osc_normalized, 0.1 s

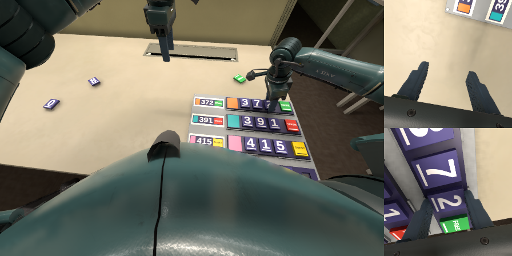R 428 -377 34, -5 -25 -97, 97 -25 1, 48. L 549 2 207, 1 0 -100, -97 26 -1, 58. Base. Head -8 58. Camera 97 -10 448, 53 -8 -85, -14 -99 0

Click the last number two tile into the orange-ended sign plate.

[-0.007, -0.006, -0.027, 0.013, 0.008, -0.001, 0.31, 0.000, 0.000, 0.000, 0.000, 0.000, 0.000, -0.05, 0.000, 0.000, 0.000, 0.000, 0.000]
